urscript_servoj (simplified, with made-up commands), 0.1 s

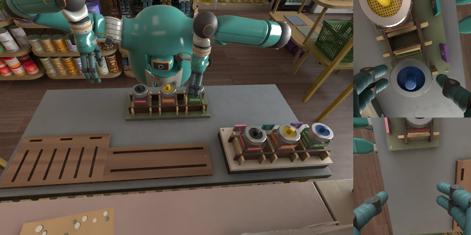R joints 146 89 -87 115 127 -103 63, 371 -247 183, -1 1 -100, 100 -5 -1, 74, tips 0 -46 145, 12 45 147, -12 45 147. L joints 122 63 -64 113 -65 101 -118, 401 111 118, 1 0 -100, -94 34 -1, 73, tips 0 46 145, 12 -45 146, -12 -45 146. Torso joints 419. Base. Camera 941 -35 595, -63 9 -77, 10 99 4
right: servoj([2.5481, 1.5548, -1.5262, 2.0154, 2.2126, -1.7938, 1.0965])
right: rq_move(106)
right: set_thumb([0.000, -0.046, 0.145])
right: set_index([0.012, 0.045, 0.147])
right: set_middle([-0.012, 0.045, 0.147])
left: servoj([2.1323, 1.0972, -1.1238, 1.9782, -1.1405, 1.7607, -2.0597])
left: rq_move(107)
left: set_thumb([0.000, 0.046, 0.145])
left: set_index([0.012, -0.045, 0.146])
left: set_middle([-0.012, -0.045, 0.146])
set_torso([0.419])
set_base([0.000, 0.000, 0.0000])

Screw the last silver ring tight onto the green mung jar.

right: servoj([2.5460, 1.5543, -1.5275, 2.0156, 2.2114, -1.7919, 1.0954])
right: rq_move(105)
right: set_index([0.012, 0.046, 0.147])
left: servoj([2.1679, 1.1097, -1.1776, 1.9731, -1.1191, 1.7248, -1.6086])
left: rq_move(105)
